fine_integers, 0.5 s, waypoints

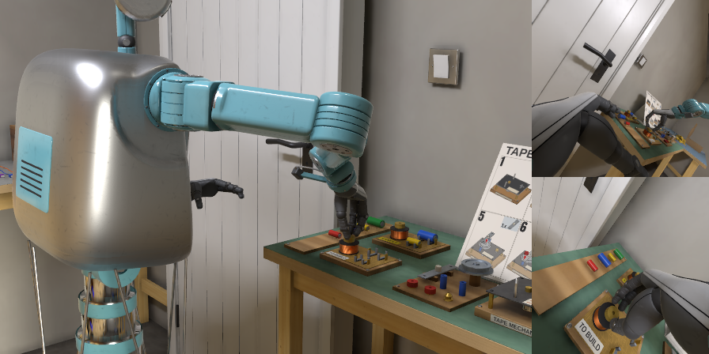R 468 -282 882, 0 -1 -100, 98 19 0, 19, tips 9 28 123, 24 64 125, 6 61 124. L 363 85 901, -14 -98 -14, -97 17 -19, 96, tips 15 12 123, 21 -106 124, 4 -106 125. Base. Camera -603 -1310 1342, 61 76 -22, 78 -62 0
46758,-28195,88213,19917,24173,-65,1936,892,2816,12301,2447,6358,12540,596,6145,12414,36260,8473,90121,10746,-15269,11744,9600,1516,1195,12311,2122,-10562,12426,406,-10615,12531,0,0,0

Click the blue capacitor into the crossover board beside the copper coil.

48224,-26717,91460,19816,24281,-94,6026,1419,937,12409,2429,8471,12554,599,8434,12562,36260,8519,90147,10741,-15270,11747,9600,1515,1192,12312,2123,-10560,12426,406,-10613,12531,-79,20,-1
